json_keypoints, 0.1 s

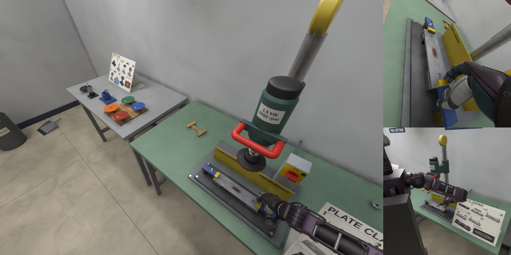R 348 -337 83, 0 0 -100, 100 5 0, 45, tips 9 8 104, 20 66 105, 5 66 105, -9 34 55, -18 33 50. Base. Camera 132 -14 790, 72 -5 -69, -8 -100 0
{"arm": {"points": [347.9, -336.9, 202.5, 315.1, -338.4, 82.6, 380.2, -334.9, 82.5], "thumb": [8.8, 8.1, 104.2], "index": [19.8, 66.0, 105.3], "middle": [5.3, 65.8, 105.2], "ring": [-8.5, 34.0, 55.3], "little": [-18.3, 32.9, 49.7]}, "base": [0.0, 0.0, 0.000]}

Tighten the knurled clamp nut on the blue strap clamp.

{"arm": {"points": [321.6, -358.7, 203.7, 291.3, -360.1, 83.8, 351.6, -357.0, 83.7], "thumb": [14.1, 13.2, 104.7], "index": [19.5, 65.9, 105.5], "middle": [4.6, 65.9, 105.1], "ring": [-8.6, 34.0, 55.4], "little": [-18.2, 33.4, 49.2]}, "base": [0.1, 0.3, 0.001]}
